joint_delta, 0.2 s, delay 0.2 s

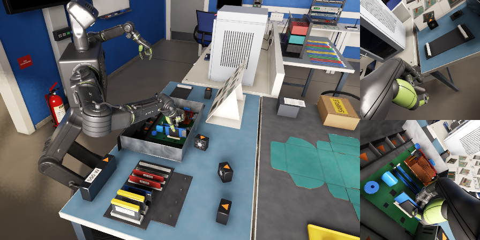R joints 105 80 -115 118 100 -43 -38, 416 -279 76, 18 -7 -98, 41 91 0, 5, tips 16 37 125, 24 58 126, 7 55 126, -10 43 55, -22 42 51. L joints 118 104 -96 125 92 -74 8, 349 401 194, 0 0 -100, -96 26 0, 15, tips 15 -26 124, 15 -68 125, 6 -43 74, -10 -40 66, -21 -39 59. Torso joints 413. Base. Camera 225 -1188 745, 19 81 -56, 98 -21 3

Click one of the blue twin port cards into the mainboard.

R497503500507502498505495t501520492i499492497m499488495r500499500l500500500 L500500500500500500500499t500501500i500500500m500500499r500500500l501500499
